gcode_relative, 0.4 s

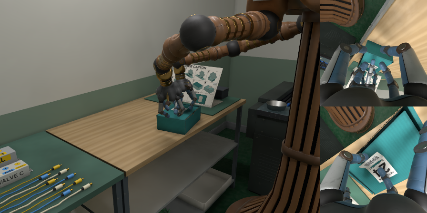R 556 206 107, -16 -7 -98, 91 38 -17, 47, tips 0 -34 179, 146 0 158, 0 32 176, -145 0 158. L 444 419 170, 13 -38 -92, 3 93 -38, 59, tips 0 40 179, 39 0 179, 0 -39 179, -39 0 179. Base. Camera -473 1322 642, 71 -63 -33, -67 -75 -1

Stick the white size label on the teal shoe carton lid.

T1 G91 G1 X-6.7 Y-2.6 Z2.2 A0.0 B0.0 C0.0 S79.3
T1 M100 (thumb) 0.0 -5.8 0.0
T1 M100 (middle) 0.3 12.0 0.3
T2 G91 G1 X0.0 Y0.0 Z0.0 A0.0 B0.0 C0.0 S59.2
